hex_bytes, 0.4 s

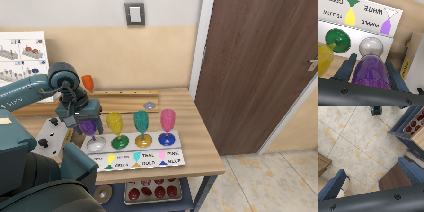R 401 119 61, 0 100 0, -82 0 57, 110. L -239 365 329, -1 100 6, -100 0 -8, 59. Base. Head 35 38. Camera 452, 0 61 79, 100 0 0

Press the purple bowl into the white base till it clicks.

80080080080080080000080C80188C8118A1803762800800800800800
